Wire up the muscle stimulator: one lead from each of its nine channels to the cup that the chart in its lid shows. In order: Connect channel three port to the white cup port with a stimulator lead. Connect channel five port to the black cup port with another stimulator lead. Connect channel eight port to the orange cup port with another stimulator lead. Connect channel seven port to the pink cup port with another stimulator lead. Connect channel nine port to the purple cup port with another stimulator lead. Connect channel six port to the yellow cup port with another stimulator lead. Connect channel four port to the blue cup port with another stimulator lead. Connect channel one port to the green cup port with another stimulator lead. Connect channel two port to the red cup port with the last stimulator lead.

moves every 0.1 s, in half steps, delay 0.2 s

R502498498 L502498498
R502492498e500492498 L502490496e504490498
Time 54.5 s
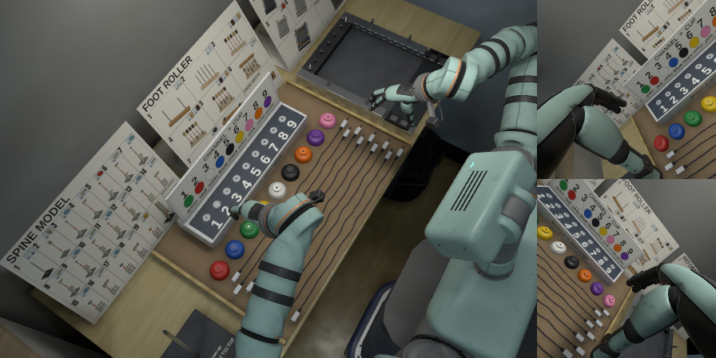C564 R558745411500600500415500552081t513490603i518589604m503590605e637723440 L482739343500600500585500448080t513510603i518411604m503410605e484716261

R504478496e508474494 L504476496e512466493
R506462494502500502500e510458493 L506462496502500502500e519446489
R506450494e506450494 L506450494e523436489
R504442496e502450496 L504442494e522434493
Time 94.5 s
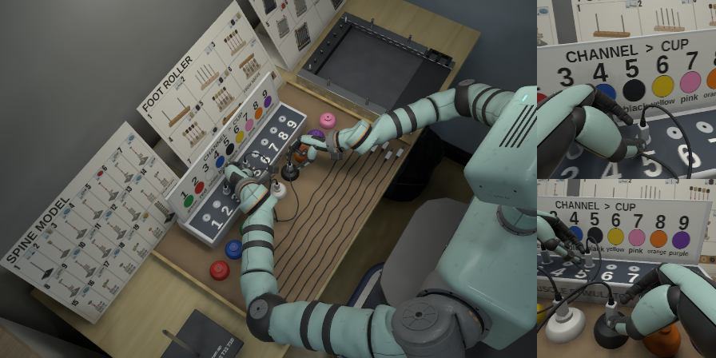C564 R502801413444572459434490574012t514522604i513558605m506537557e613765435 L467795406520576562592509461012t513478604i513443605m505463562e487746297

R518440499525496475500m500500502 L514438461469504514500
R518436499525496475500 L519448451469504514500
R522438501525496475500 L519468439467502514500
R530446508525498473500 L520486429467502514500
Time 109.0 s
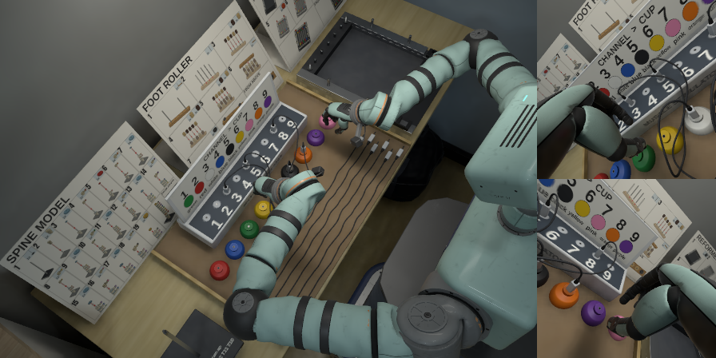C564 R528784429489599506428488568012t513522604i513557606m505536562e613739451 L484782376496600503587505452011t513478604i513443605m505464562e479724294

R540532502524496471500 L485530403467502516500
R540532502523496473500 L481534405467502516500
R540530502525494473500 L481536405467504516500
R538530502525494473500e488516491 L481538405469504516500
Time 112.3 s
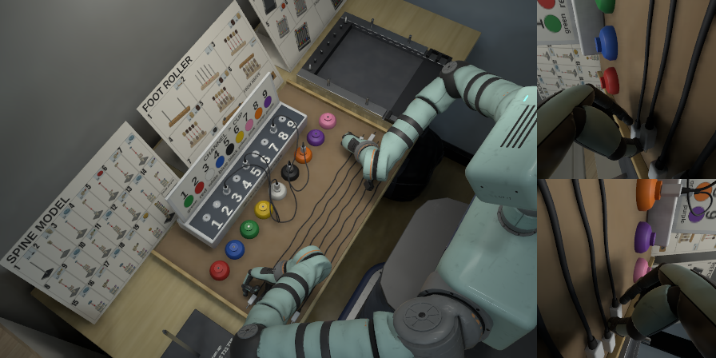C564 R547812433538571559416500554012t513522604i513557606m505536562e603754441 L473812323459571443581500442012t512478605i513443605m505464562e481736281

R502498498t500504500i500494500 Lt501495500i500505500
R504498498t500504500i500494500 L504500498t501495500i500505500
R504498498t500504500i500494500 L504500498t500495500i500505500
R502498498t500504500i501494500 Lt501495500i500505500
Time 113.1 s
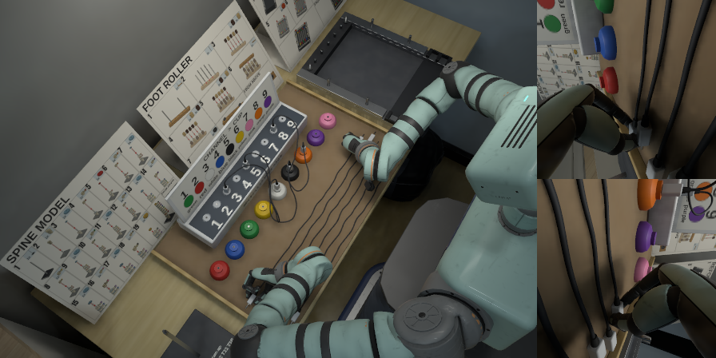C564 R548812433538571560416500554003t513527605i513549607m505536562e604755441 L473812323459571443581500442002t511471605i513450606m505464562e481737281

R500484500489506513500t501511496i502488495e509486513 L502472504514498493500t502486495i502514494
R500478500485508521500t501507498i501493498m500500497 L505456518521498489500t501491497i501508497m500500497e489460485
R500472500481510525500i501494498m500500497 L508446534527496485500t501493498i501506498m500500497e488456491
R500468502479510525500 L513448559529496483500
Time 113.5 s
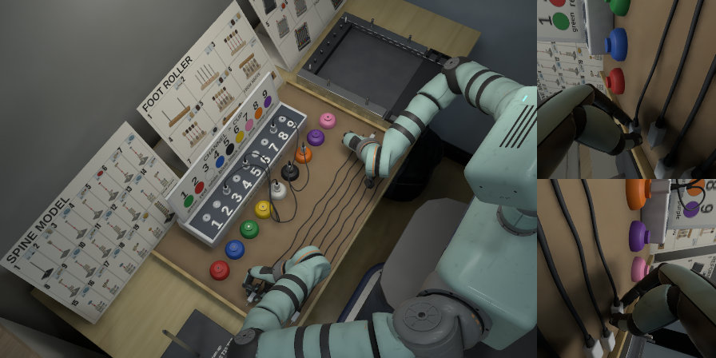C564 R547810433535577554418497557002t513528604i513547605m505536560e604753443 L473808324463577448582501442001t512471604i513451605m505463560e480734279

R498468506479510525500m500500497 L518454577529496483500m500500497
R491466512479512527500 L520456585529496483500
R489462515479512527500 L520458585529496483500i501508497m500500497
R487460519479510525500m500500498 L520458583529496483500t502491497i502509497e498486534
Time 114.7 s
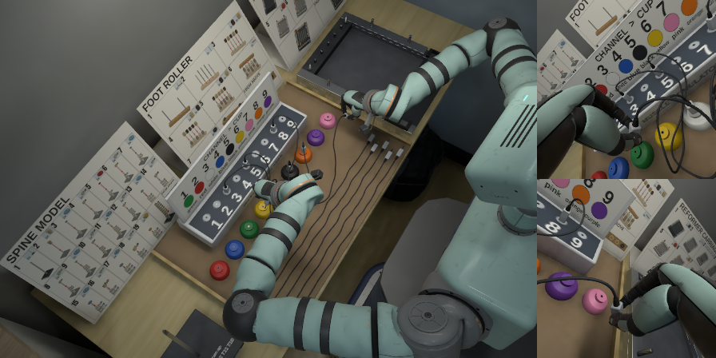C564 R538789443486599505441487579003t513527604i513548606m505538554e623732453 L485783380500600508588504452001t512470604i513451605m506462553e479725295

R477480527481510527500t501508498 L493490590531496486500e516520545
R479490525481510527500t502509497i502491497 L493492592531496486500
R481500523479510525500t502511496i502489496 L493492592531496486500
R487510515479510527500t502513496i502488495 L491492590531496484500
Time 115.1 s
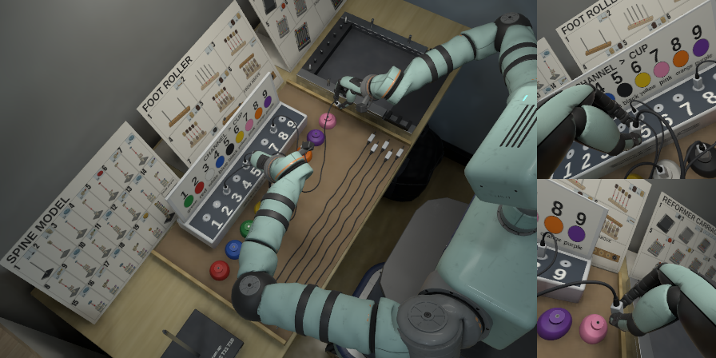C564 R532784449466594491449490586002t513528604i513548606m505538553e628730454 L484780402512595530589503455001t511470604i515451605m506462553e482729304

R496518508481510527500t502514495i502486494 L491496586531496486500
R498522504481512527500t502515495i502485494 L490512568533496486500
R498522502479512527500t502513496i502487495 L488526545531496486500
R500518500483508521500t502514495i503486494 L489530521527496487500t504485495
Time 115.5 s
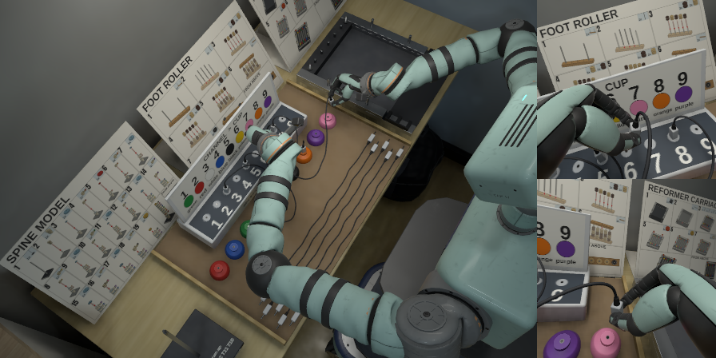C564 R529787452447583480458495591002t513528604i514547605m505538553e632734452 L483779423523583550591501458000t510470604i515451605m506462553e488734315

R500512498487506517500t502509497i502491496m500500499e511522489 L492528504520498491500
Rt501506498i501494498 L496516496512498497500
R502498496 Lt505488496i501513495
Rm500500501 Lt505493498i500508497
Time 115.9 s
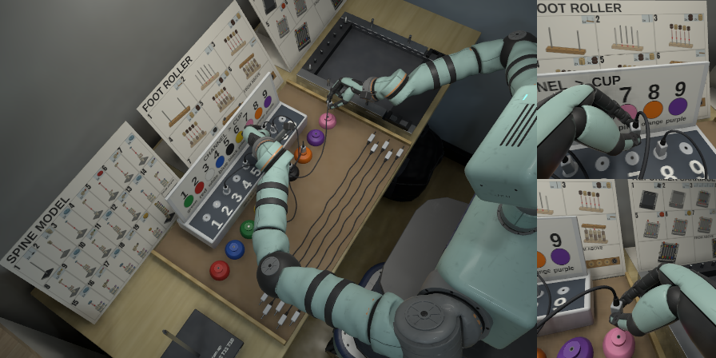C564 R528791453435571474464501593002t513528604i515548605m505538553e636740449 L481785428529571564592499460000t510470604i515451605m506462553e492742317

L500498498t504494498i499506497
Li500506498
hold
hold
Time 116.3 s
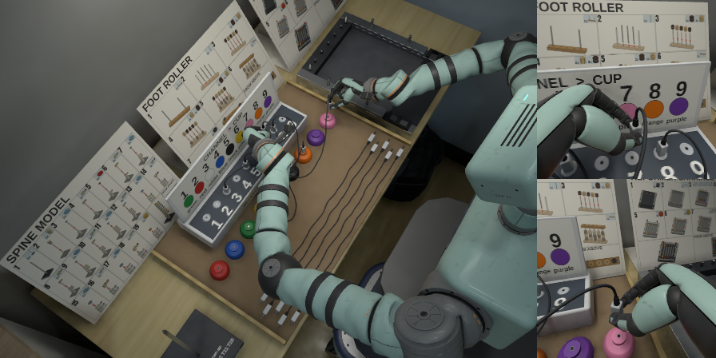C564 R528791452434571474464501593002t513528604i514548606m505538553e636741449 L481786428528571565592500460002t513471604i513451605m506462553e493743317

R498496496 L500496496
hold
R500496496 L500496496
hold
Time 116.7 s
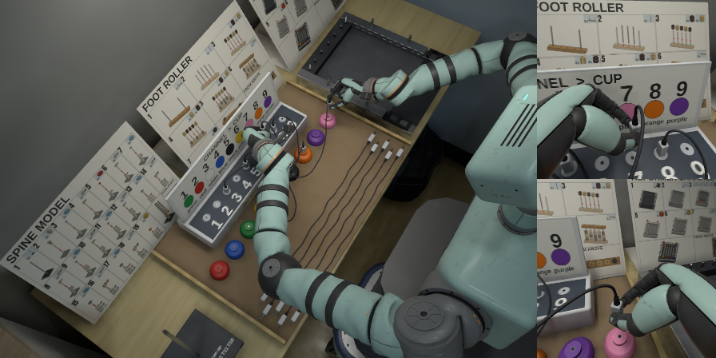C564 R528791452434571474464501593002t513528604i514548606m505538553e636741449 L481786428528571565592500460001t513470604i513450605m506462553e493743317

hold
R500512498500500504500 L502512494500500502500t500494498m500500501
R502528498 L504526492500500504500
R502530498502502506500 L504528494502500506500
R502524498 L504522496502500506500e510512505
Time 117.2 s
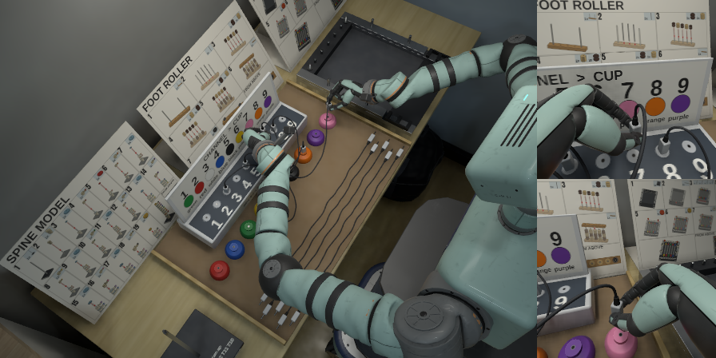C564 R528794452433570474464500593002t513528604i514548606m505538553e636742448 L481788428527571565592501460002t513471604i513450605m506462553e493744317

R502512498502500502500 L502512496
L500500498500500502500
hold
hold
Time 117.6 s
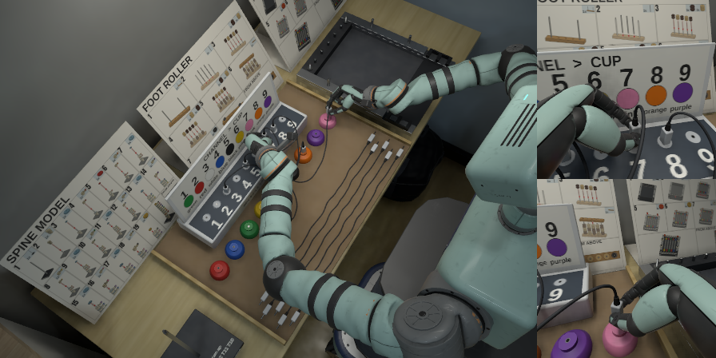C564 R528798452431568475464498593002t513528604i514548606m505538553e637748446 L481792428525572565592504460002t512471604i513450605m506462554e495747317

hold
R500500498502500502500 L502500496
R500504498 L502504498
R500508496502500500500 L500506498
R500510496 L500508496
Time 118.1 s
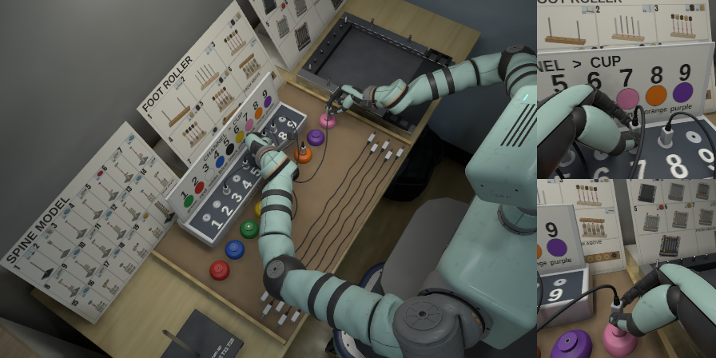C564 R528799452431568475464498593002t513528604i514548606m505538553e637748445 L481793428525572565592505460002t512471604i513450605m506462554e495747317

R500508498 L500510496
R500506498 L500506498
L502502498
Rt501507498i501492497 L500502498498500502500t500492498i501509497
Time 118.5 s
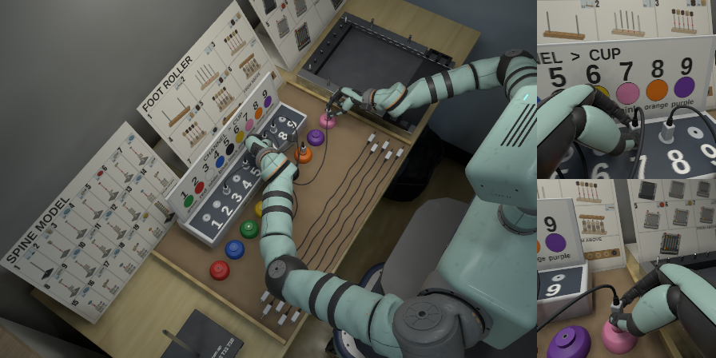C564 R528801452431568476464497593002t513528604i514548606m505538553e637750444 L481795428525572565592505460001t512471604i514450605m506462554e496749317

Rt501509498i501490497 L500500498t500491497i501511496m500500499
Rt501510497i501489496m500500499 Lt500489496i502512495
Rt501512496i502488495 Lt501487496i503514495
Rt501514495i502486494 Lt501485495i502515494
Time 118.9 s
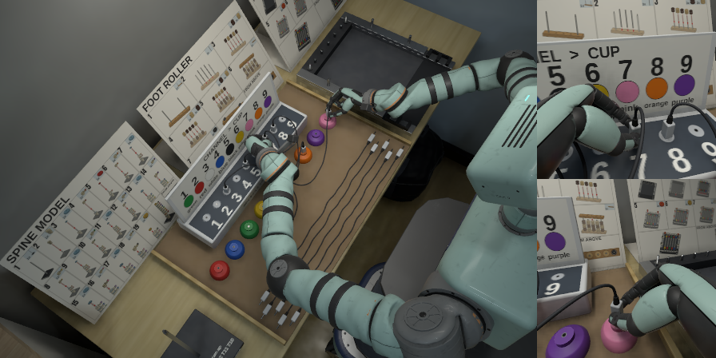C564 R528802452431568476464497593002t514528604i514548605m505538553e637751444 L481795428524573565592505460001t512471604i513451605m506462554e497749318

Rt501517494i503483493 L500500498500500498500t502482493i503518492
R502502496502500502500t503524490i505477489 L498502500494500496500t503476489i504523488
R502506496506500504500t503524489i505476488 L498504500490500493500t503475489i505524488
R502508496504500504500t502525489i504475487 L498508500492498496500
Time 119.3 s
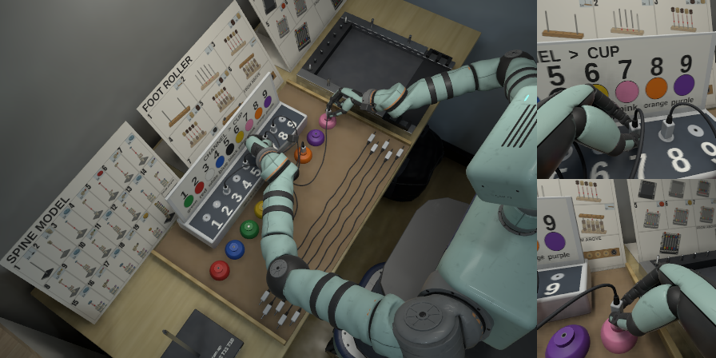C564 R528802452431568476464497593001t514528604i513547605m505538553e637751444 L481795428525572565592505460001t512470604i513452605m506462553e497748318

R500512496 L498512500
R500514496 L500514498
R500516498 L500516496
R500518498 L500518498
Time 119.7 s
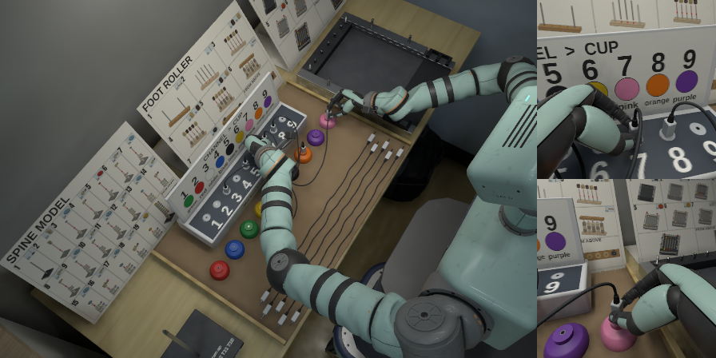C564 R528803452429567478464493593001t515529604i514547605m505538553e638754442 L481797428526575561592500461000t512470604i514452605m506462553e497746320

R500518498 L500522500
R498516498 L500522500t503475488
hold
R500502496e498496506 L502502498
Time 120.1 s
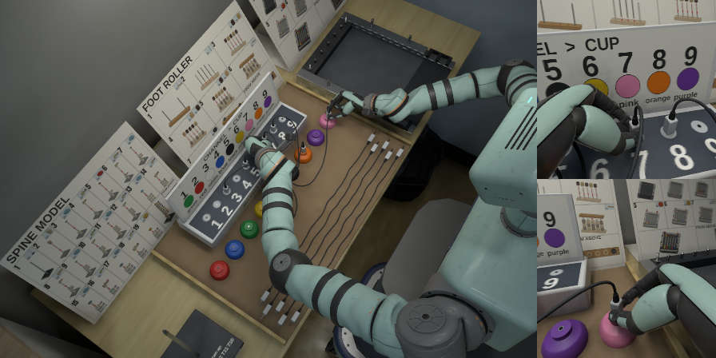C564 R528805452429566478464493593000t516530604i514548605m505538553e637755441 L481798428526574561592500461000t513470604i514452605m506462553e498747321

R500494496e498490508 L502494500
L500494500
R500496496
hold
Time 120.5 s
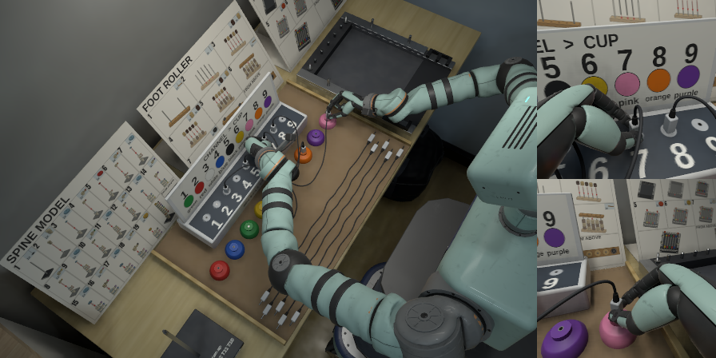C564 R528804452429567478464493593000t515530604i514548606m505538553e637754442 L481798428526575561592500461000t513469604i514451605m506462553e497747320

Lt503478491i504522490
Rt500518493i503480491 Lt502486495i503514494
Rt500506498i501493498 Lt501495499i501505499
R500494498t500499500i500501500 L502496498t500501500i499500500
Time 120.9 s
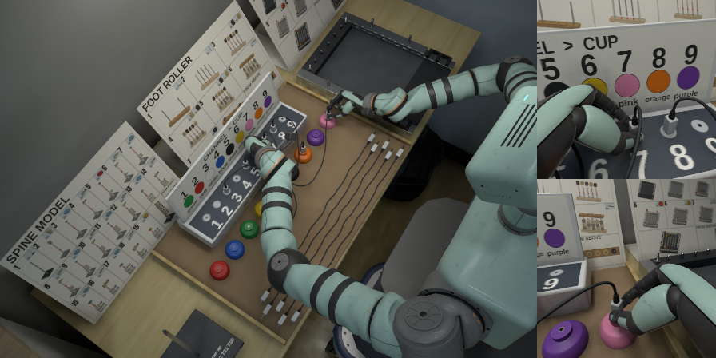C564 R528804452429567478464494593000t515530604i514548606m505538553e637754442 L481798428526575561592500461000t513470604i513451605m506462553e497747320

Rt500499500i499501500 L502494498i499499500
R500494498t500498500i499501500 L502494498t500501499i499499499
Ri500502500 Lt500502499i500498499
R502494498t500495500i499506499m500500501 L500492496t500506500i499495500m500500501
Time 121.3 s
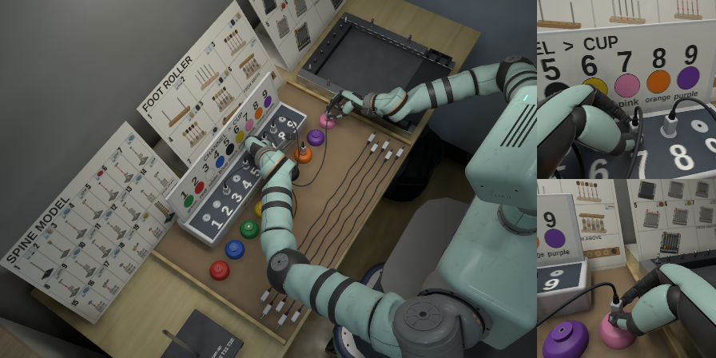C564 R528804452429567477464494593003t514528604i514550606m505538553e637754442 L481798428526575561592500461003t513472604i513449606m506462553e497747320

R506492498t500494500i500507499m500500502 L497488488t500506500i499494500m500500502
R510488501502500498500t499496500i499505499m500499506 L495482478i500496501m500501506
R516484501506498492500i500502500m500499504 L494468470492502504500i500498500m500501504e471474478
R518480503511494485500t499500500m500500505 L494450464484504507500t500501501m500501506e463454478
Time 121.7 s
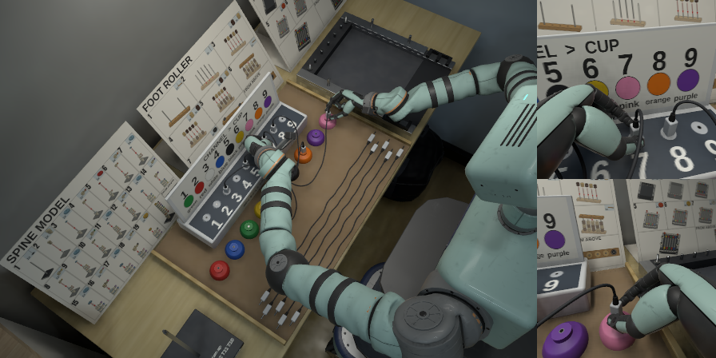C564 R528803452429567477464494593010t514524604i513555605m505538553e638753442 L480797427526575561592500461009t513476604i513445605m506462553e496747319

R520474503515492479500m500501503 L500434458477504511500e463444480
R520466501519490473500m500501503 L508428454473504515500m499500504e467438482
R516458499522490471500m500500502 L511446437471504517500e469446474
R514452495522490471500 L510472418469504516500
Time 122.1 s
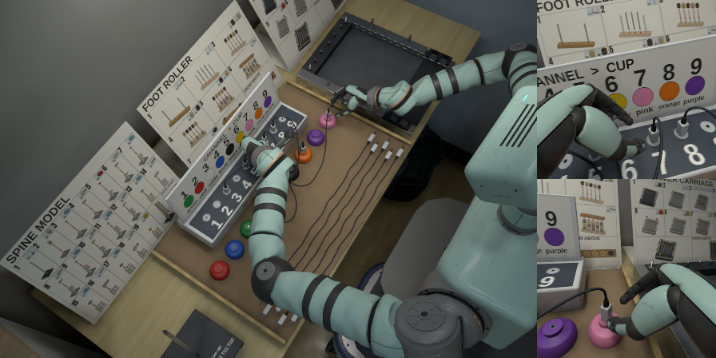C564 R532800454437576481460490591012t513522604i513557605m506537559e639745446 L479787420523582552591501459012t513479605i513443605m506464560e489739313

R512448493522490469500m500500501 L509494410469504514500
R513450491522490469500m500500501 L509506406469504514500
R515452489522490471500 L509510406469504514500
R519458483522490471500m500500501 L509512406467504516500e486476467
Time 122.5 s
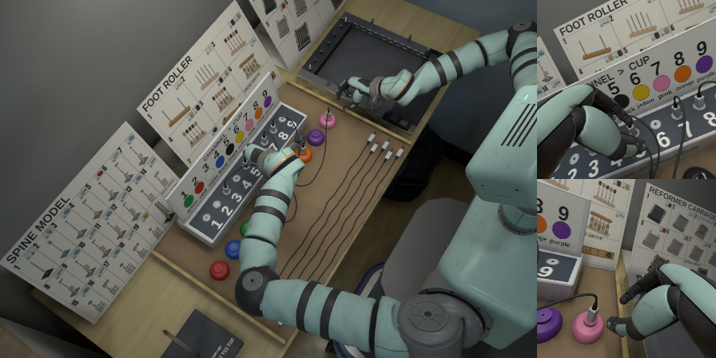C564 R536791454457590491451485586012t513522604i513557605m506537561e636732452 L481781403513594533590503456012t513478605i513443605m505464562e483730305

R523476475520490469500 L509514406467504516500e488476469
R528496467520490469500 L507514408469504514500e492482470
R526514463522490471500 L505514408469504514500e493484472
R524526463522490471500 L505516408467502516500
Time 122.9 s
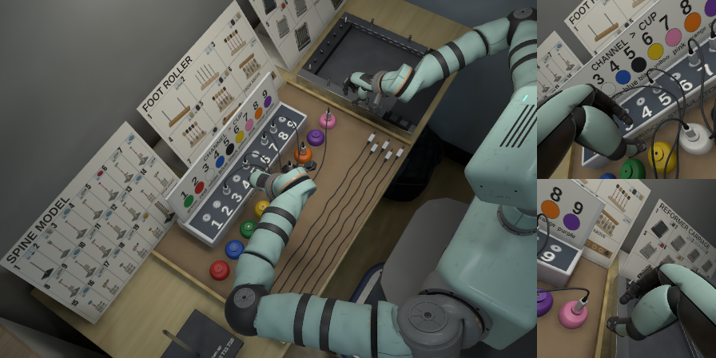C564 R541783451478598504441484579012t513522604i513557605m506537562e633725454 L482784382501599511588504453012t513478605i513443605m505464562e479725296

R522530463522490469500 L505520408467502516500
R522530463522490469500 L503524408469504514500
R522530465522490471500e460534494 L501526408469504514500
R522532465522490471500 L501526410469502516500
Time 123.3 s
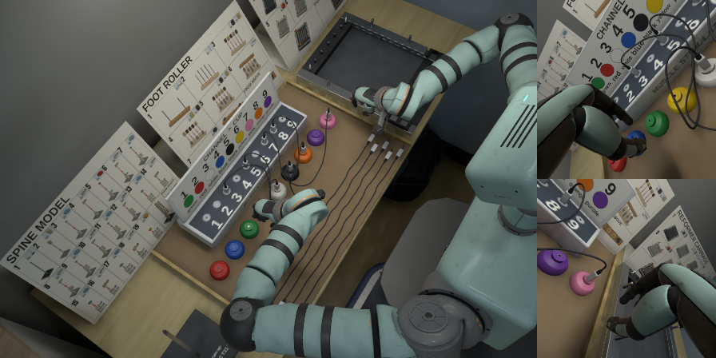C564 R548788444500598519432486572012t513522604i513557605m506537562e628730454 L483788361489599488586504450012t513478605i513443605m505464562e478723289

R522532465522492471500 L501528410469502516500
R520532469522492471500 L501530410467502516500
R515530477522490469500 L502532416467504516500
R509528482522490471500 L502534428469504516500e504520498
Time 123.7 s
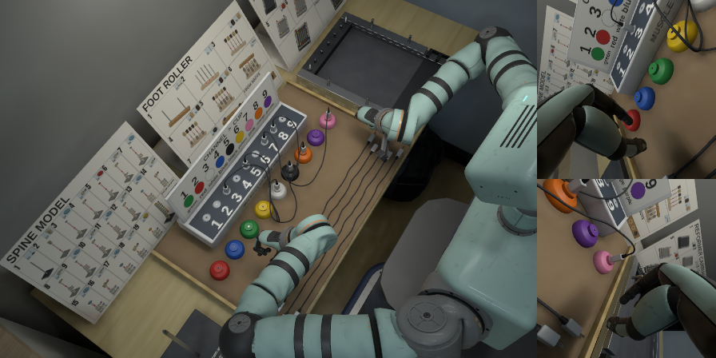C564 R553796437519591536424491564012t513522604i513557605m506537562e620739451 L482794341477592468585502447012t513478605i513443605m505464562e478724283

R503522490517492477500 L500532456475502515500e505522516
R500514496513494483500 L501524486481502511500
R500506498509496490500 L502512498488500505500
L504502500496500502500
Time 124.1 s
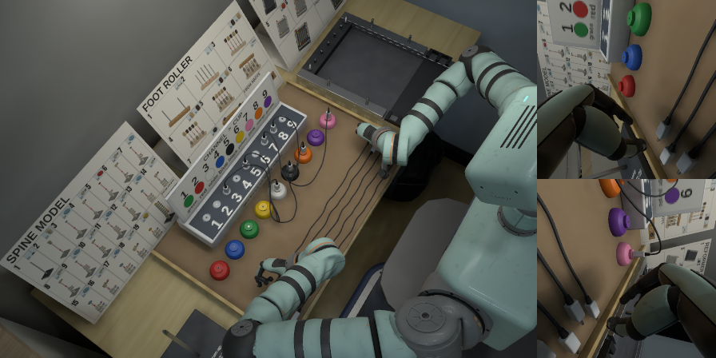C564 R555802433534579551418498558012t513522604i513557605m506537562e613749447 L482801326465579450583501444012t513478605i513443605m505464562e479728282

hold
hold
hold
hold
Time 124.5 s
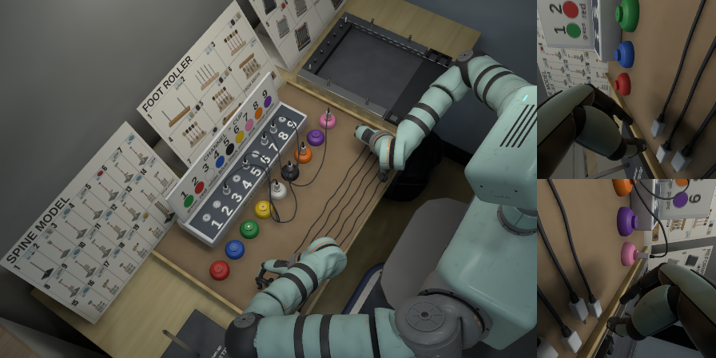C564 R555803434536576554417500556012t513522604i513557605m506537562e612750446 L482803326463576446583500444012t513478605i513443605m505464562e479730285

R502498502 L502500500
R504500502
L502498500
hold
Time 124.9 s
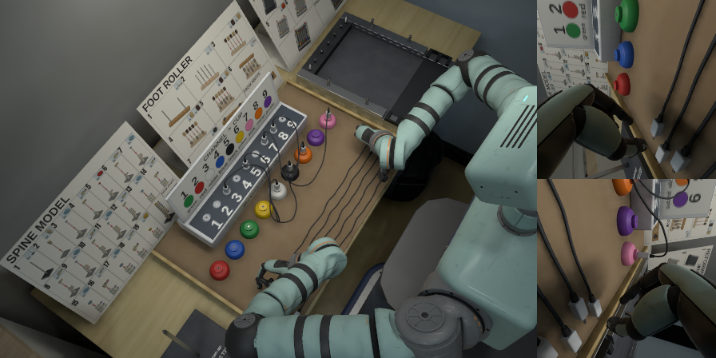C564 R555803434536576554417500556012t513522604i513557605m506537562e612750446 L482803326463576446583500444012t513478605i513443605m505464562e479731285

hold
R500508502502500496500 L498508498496502502500
R500520504506500494500 L494520498494504504500
R500526504508498494500 L494528498494504506500
R502528502506498494500 L496530498494504506500
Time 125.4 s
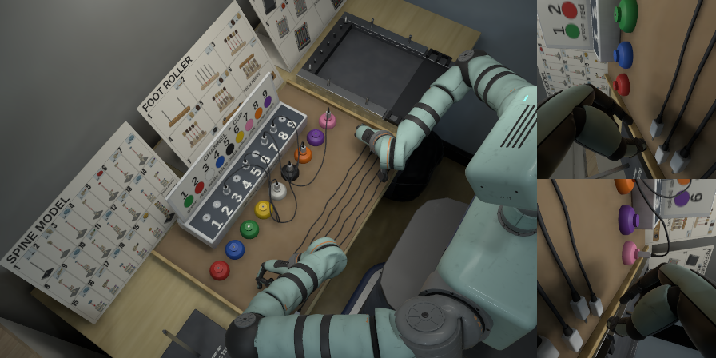C564 R556804434537575555417500556012t513522604i513557605m506537562e612750446 L482804326463575445582500443012t513478605i513443605m505464562e480731285

R502522500504498498500e488504497 L500524498496502504500
R502512500e490498499 L502512498
R500504498 L502504498
hold
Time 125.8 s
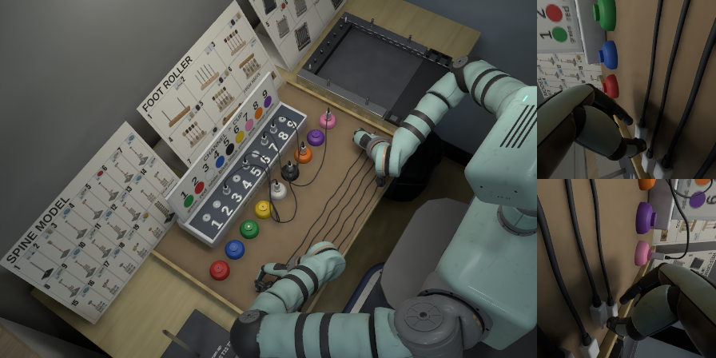C564 R556811435539571559417500555012t513522604i513557605m506537562e610753444 L481811325459571443581500441012t513478605i513443605m505464562e481736287

hold
hold
R502498500t501504500i500496500 L502498498t500494500i500505500
R504498498 L504498498
